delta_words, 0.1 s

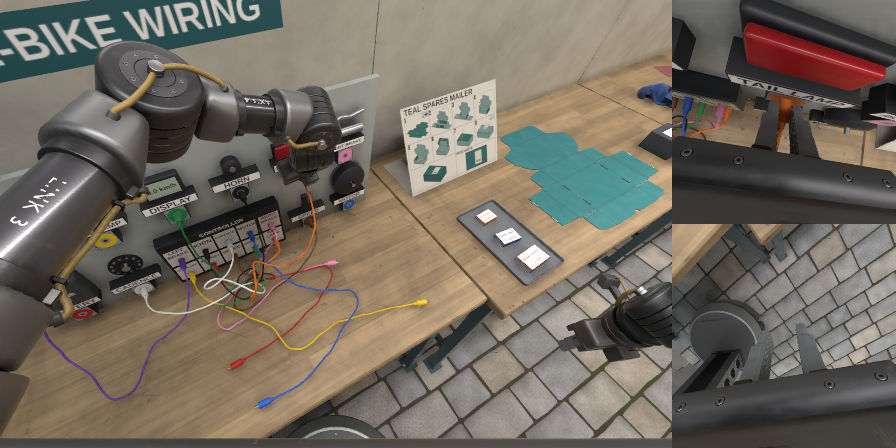R 489 643 195, -1 100 10, 99 0 10, 28. L -93 527 578, -22 80 55, 88 -8 47, 14. Base. Head 0 52. Camera 1596, 0 78 62, 100 0 0

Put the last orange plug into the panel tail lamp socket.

R near 1 L down 1 tipaway 0 open 14 B500500500 E500501
